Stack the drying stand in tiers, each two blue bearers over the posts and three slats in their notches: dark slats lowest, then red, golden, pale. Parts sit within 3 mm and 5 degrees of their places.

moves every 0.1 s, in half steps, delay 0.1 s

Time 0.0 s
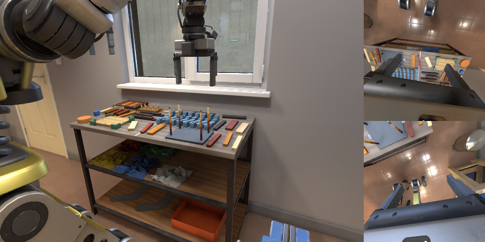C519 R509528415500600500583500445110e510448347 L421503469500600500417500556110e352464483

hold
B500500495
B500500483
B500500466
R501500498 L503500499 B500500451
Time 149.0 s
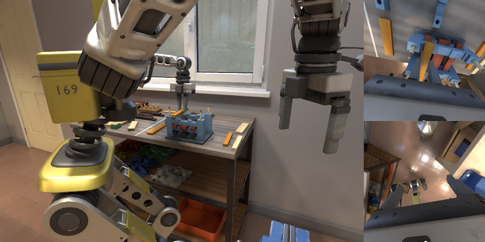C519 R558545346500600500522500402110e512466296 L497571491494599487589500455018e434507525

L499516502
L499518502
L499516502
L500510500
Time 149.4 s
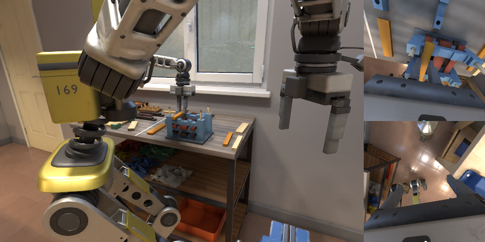C519 R558545346500600500522500402110e512466296 L497574492493599487589500455018e434508525

hold
L500502500
hold
hold
L500500500500498500510
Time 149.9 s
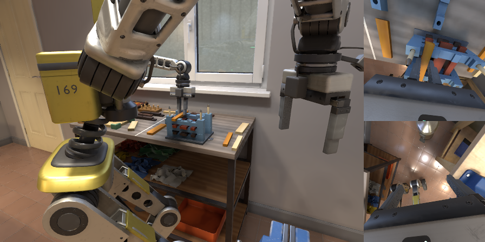C519 R558545346500600500522500402110e512466296 L497576492494599488589500455018e434508525

L500500500500498500509
hold
hold
L500496500
L500488500
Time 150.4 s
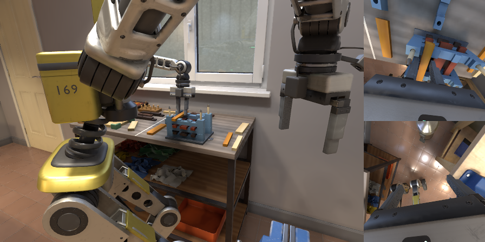C519 R558545346500600500522500402110e512466296 L497576492494599488589500455027e434508525

L497472501
L494456504
L482450508497500501500
L464452516495500502500
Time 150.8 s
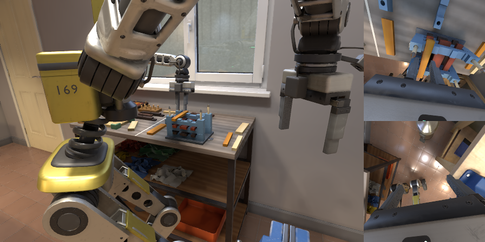C519 R558545346500600500522500402110e512466296 L496568492494599488589500455027e432507524

L447466526495500502518
L433490534494500504500e423488476
L428518536492500503500e422490469
L428542534492500503500
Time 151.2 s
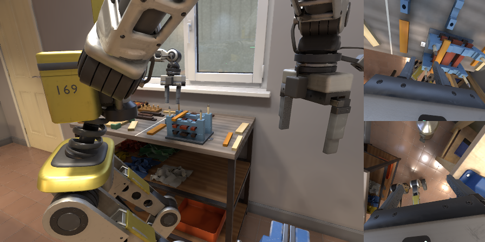C519 R558545346500600500522500402110e512466296 L483564498492598483590500455045e419504521

L434560532494500504500
L441572529496500505500
L449574525497500503500
L460568521497500503500
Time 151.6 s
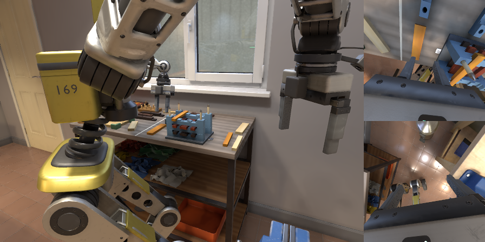C519 R558545346500600500522500402110e512466296 L470577504489597478590500455045e408501515

L473556515497500501500e502504501
L484540507
L492524503
L497512501
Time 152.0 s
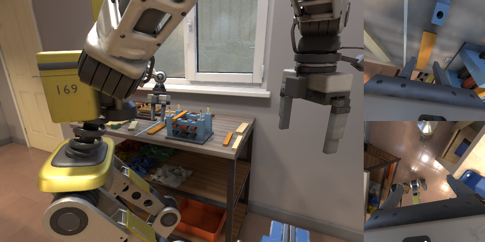C519 R558545346500600500522500402110e512466296 L464588507489597477589500455045e407500515

hold
hold
hold
L500510500
L500524500
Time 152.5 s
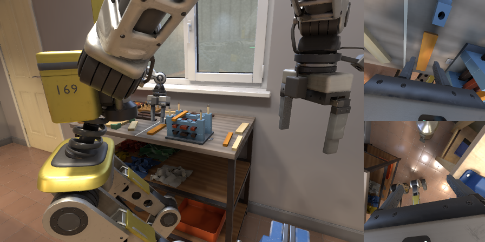C519 R558545346500600500522500402110e512466296 L464589507489597477590500455045e408500515

L502536501
L502540501
L500532500
L500520500
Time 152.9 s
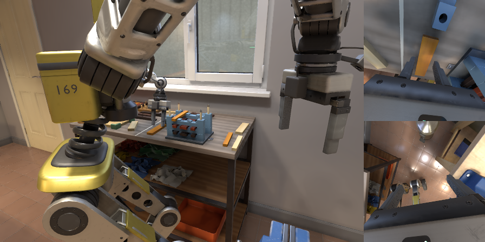C519 R558545346500600500522500402110e512466296 L465596507489597477590500455045e412501517

hold
L500502500
L500500500500500500460
L500500500500500500460
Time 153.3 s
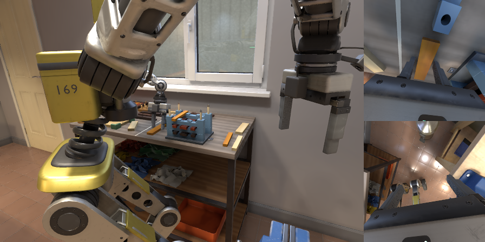C519 R558545346500600500522500402110e512466296 L465598507489597477590500456045e413502518

L500500500500500500466
hold
L500498500
L500490500
L500476500
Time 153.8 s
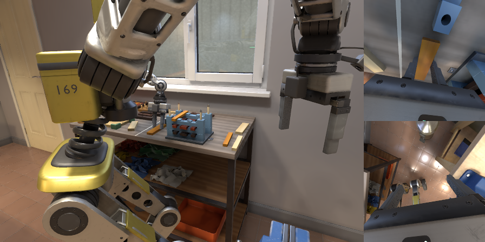C519 R558545346500600500522500402110e512466296 L464598507489597477590500456033e413502518

L500454500
L502434501e469496481
L503416499e464498477
L505406498
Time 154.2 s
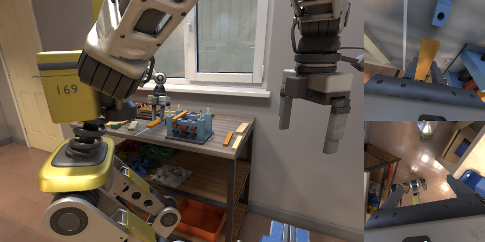C519 R558545346500600500522500402110e512466296 L465587507489597477590500455033e408500515

L512406492
L525412486
L542422476
L558430467
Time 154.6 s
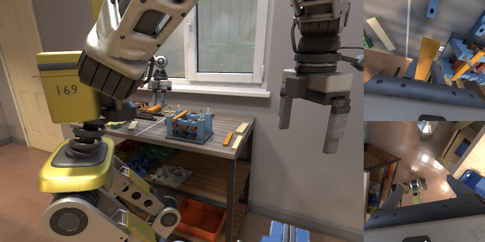C519 R558545346500600500522500402110e512466296 L468567505489597477590500456033e404499512

L569442461
L574452458
L577470457
L580490456
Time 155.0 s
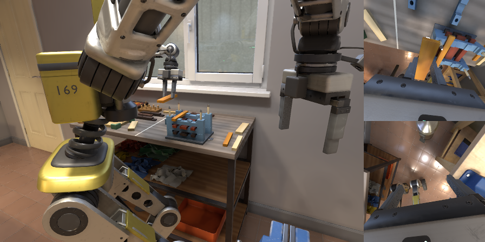C519 R558545346500600500522500402110e512466296 L483555497488597477589500455033e416502519

L580512454498502499500
L578530455
L566542464
L547548473
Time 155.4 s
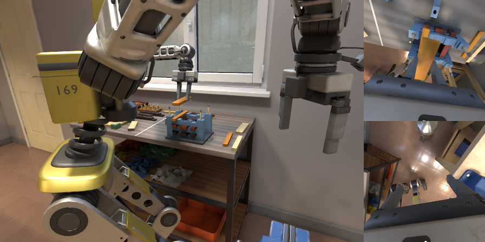C519 R558545346500600500522500402110e512466296 L500559488488596477589500454033e437507525

L527550485e536508501
L514546493
L505532498
L500520500
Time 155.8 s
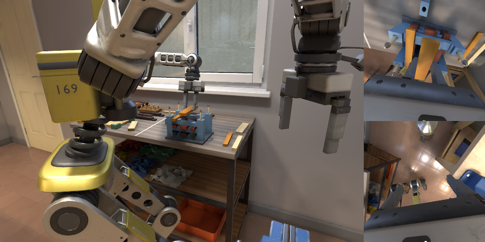C519 R558545346500600500522500402110e512466296 L506569485488596476589500455033e446510526

L500510500
L500504500
hold
hold
L500504500502500501500
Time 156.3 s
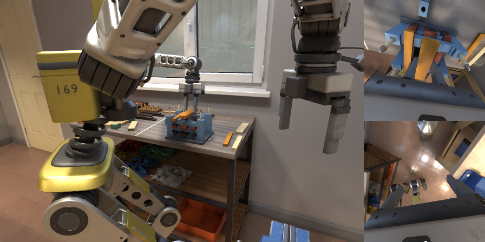C519 R558545346500600500522500402110e512466296 L506571485489597477589500455033e446510526

L500510500
L500516500
L502518501
L502516501
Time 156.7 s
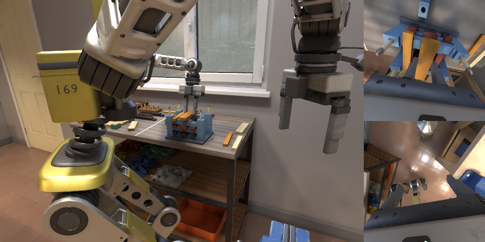C519 R558545346500600500522500402110e512466296 L506573485488597477589500455033e446511526

L500510500
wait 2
L500500500
hold
L500500500500502500510
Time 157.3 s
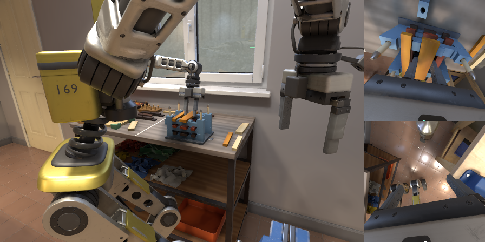C519 R558545346500600500522500402110e512466296 L506575485488597477589500455033e447511526

L500500500500502500509
hold
L500492500
L503480499
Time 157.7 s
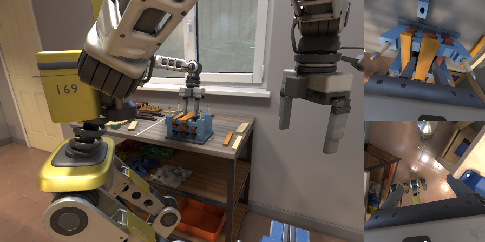C519 R558545346500600500522500402110e512466296 L506575485488597477589500454042e447511526

L510464497500498500500
L521454491503498499500
L541450484508498497500
L559450476510496495489
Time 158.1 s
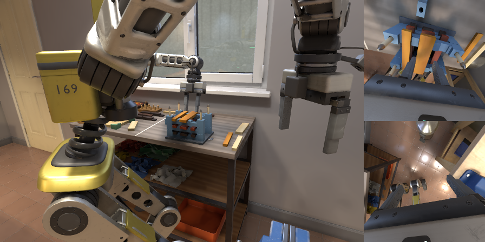C519 R558545346500600500522500402110e512466296 L508569484489597478589500455042e449511526

L574462469511496494500
L582478466513494494500
L584500467513494494500e589502475
L584520467514494493500
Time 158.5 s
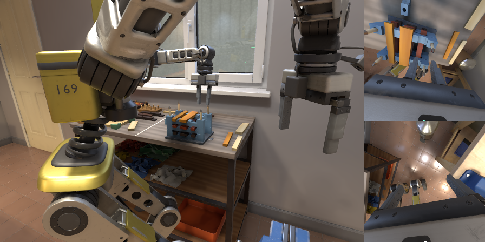C519 R558545346500600500522500402110e512466296 L523560478493599486591501458031e466512523

L581542469514496493500
L574558471513496494500
L561570477510496495500
L546576482509498495500
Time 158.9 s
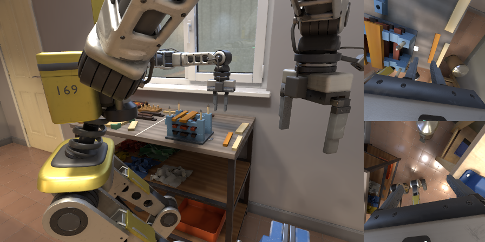C519 R558545346500600500522500402110e512466296 L540568471497600496592501461031e483514515

L526578489
L513574494503498497500
L504556500501498498500
L500538500
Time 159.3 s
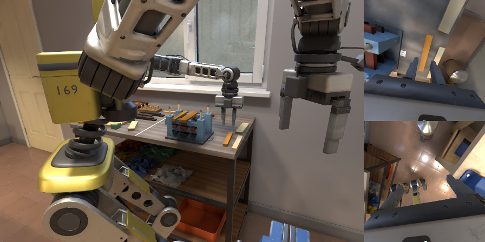C519 R558545346500600500522500402110e512466296 L547584468499600500593501463031e489521510

L500520500
L500508500
hold
hold
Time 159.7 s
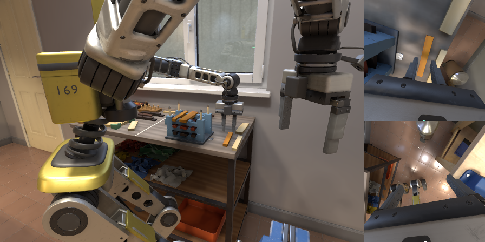C519 R558545346500600500522500402110e512467296 L548589468500600500593500463031e489523509

hold
L500512500
L500524500
L500536500500502500500
L499540502
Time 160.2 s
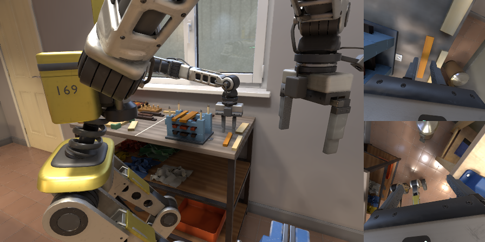C519 R558545346500600500522500402110e512467296 L547592468500600500593500463031e489525509

L499532502
L500520500
L500508500
L500504500
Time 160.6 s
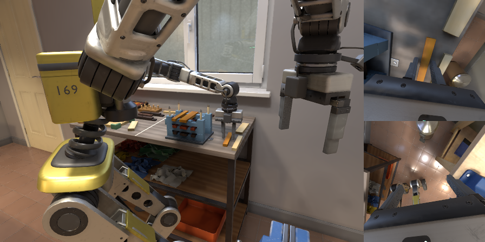C519 R558545346500600500522500402110e512467296 L547598469500600500592500462031e489527508

hold
L500500500500500500469
hold
hold
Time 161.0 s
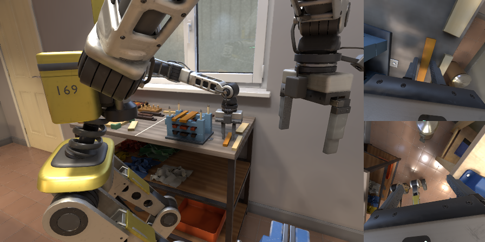C519 R558545346500600500522500402110e512467296 L547599469500600500593500462031e489528508

hold
L500498500
L500488500
L500474500
L495454502
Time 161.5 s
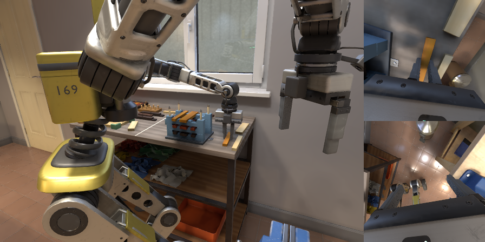C519 R558545346500600500522500402110e512467296 L547598469500600500592500462018e489527508

L490434505e492466516
L480416507500502500500e482458523
L468406511e475458527
L458406514499502502500e464460531
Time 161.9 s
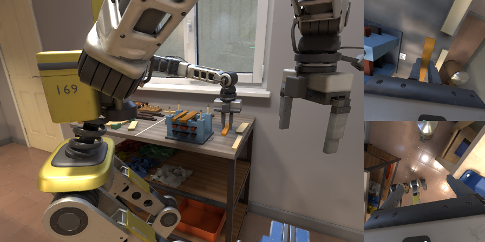C519 R558545346500600500522500402110e512466296 L545585470500600500592500462018e487521512

L455406517499504502500
L448412518499506502500
L443418520
L435434524500504500500
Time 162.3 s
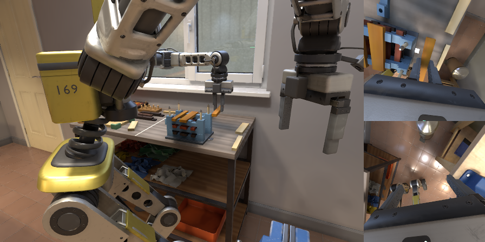C519 R558545346500600500522500402110e512466296 L535565473500600500591500459018e479513518

L430452526500506500500
L433482523499506502500
L445510519499504502500
L465540512
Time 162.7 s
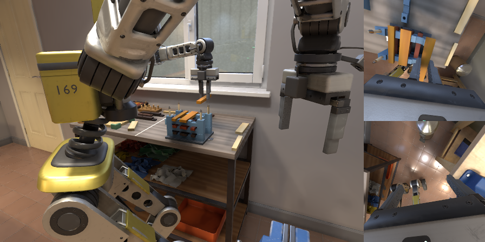C519 R558545346500600500522500402110e512466296 L521554478501600500590500456018e465509523

L483558506500502500500
L492564503
L497556501
L500540500
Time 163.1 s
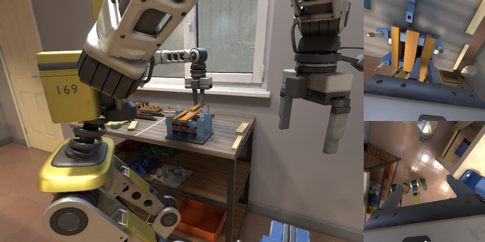C519 R558545346500600500522500402110e512466296 L516565480500600500589500454018e459511524

L502524501
L502512501
hold
hold
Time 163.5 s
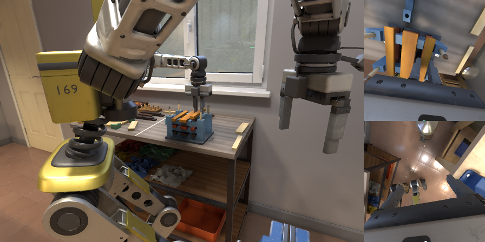C519 R558545346500600500522500402110e512466296 L516571480500600500589500454018e459513524

L500500500
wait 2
L500504500
L500510500
L500516500
L500518500
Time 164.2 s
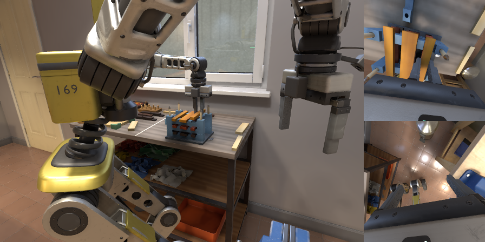C519 R558545346500600500522500402110e512466296 L516573480500600500589500454018e459513524

L500516500
L500510500
L501506498
hold
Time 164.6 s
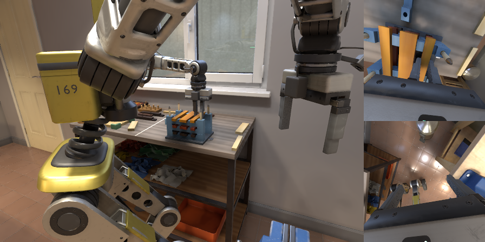C519 R558545346500600500522500402110e512466296 L516576480500600500589500454018e459514524

L500500500
hold
L500498500500500500510
L500498500500500500509
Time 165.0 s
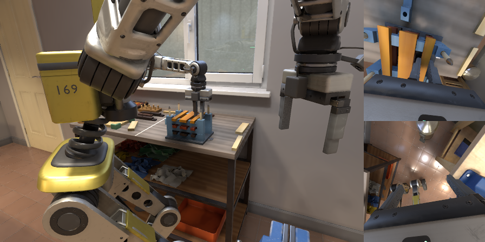C519 R558545346500600500522500402110e512466296 L516576480500600500589500454018e459515524

hold
hold
hold
L500492500
L501480503
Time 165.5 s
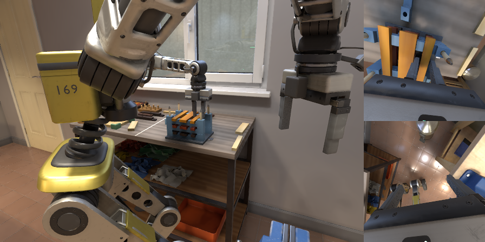C519 R558545346500600500522500402110e512466296 L516576480500600500589500454027e459515524

L502468512
L501464526
L504468551
L506480571502500501505
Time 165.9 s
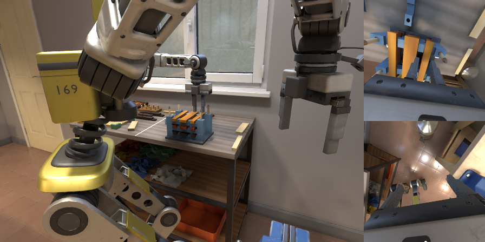C519 R558545346500600500522500402110e512466296 L516569484500600500589500454027e457513525

L509502587
L509520596500500500500
L508534600
L508540600
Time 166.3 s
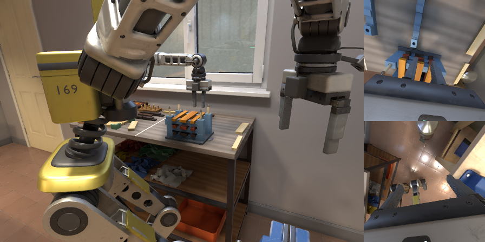C519 R558545346500600500522500402110e512466296 L518569500500600500589500454032e450511525

L508544595
L509546587e502500501
L507550569
L505548552
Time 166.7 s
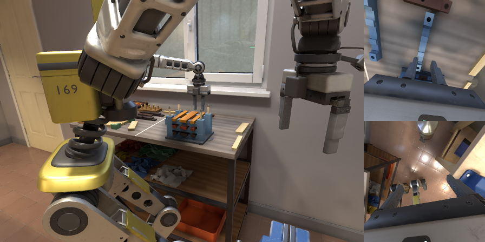C519 R558545346500600500522500402110e512466296 L519580523500600500589500454032e448512525

L502542529
L501532513
L501520503
L500508500
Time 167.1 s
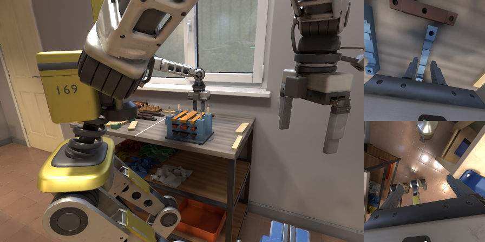C519 R558545346500600500522500402110e512466296 L520588528500600500589500454032e450513525

hold
hold
hold
L500512500
L500524500
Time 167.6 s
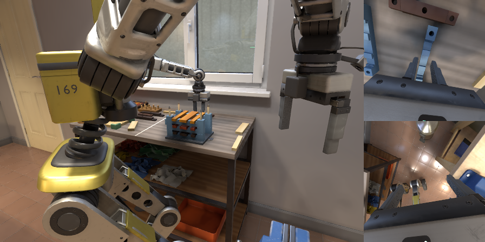C519 R558545346500600500522500402110e512466296 L520589528500600500589500454032e451514525

L500536500
L500540500
L500532500
L500520500
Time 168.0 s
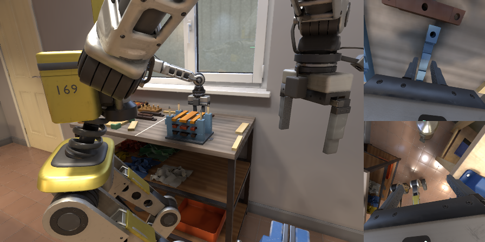C519 R558545346500600500522500402110e512466296 L520596528500600500589500454032e452516525

hold
L500504500
hold
L500500500500500500468
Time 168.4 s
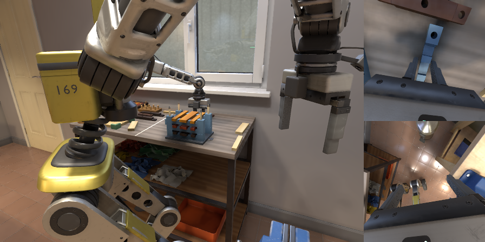C519 R558545346500600500522500402110e512466296 L520599528500600500589500454032e453516525

hold
hold
hold
L500492500
L500480500
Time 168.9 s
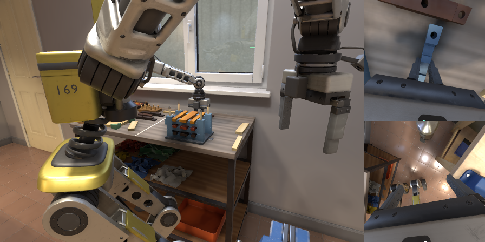C519 R558545346500600500522500402110e512466296 L520599528500600500589500454021e453516525

L500460500
L500436500
L500414496500504500500
L499400491499512502500
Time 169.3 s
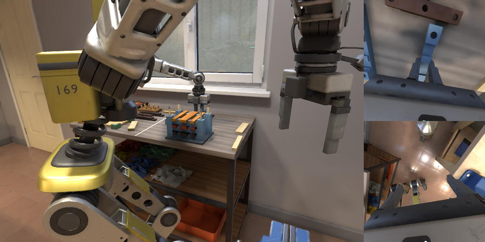C519 R558545346500600500522500402110e512466296 L520590528500600500589500454021e451514525

L498394484499520502500
L495394479500528500500
L496396473500532500500
L495402470499536502500
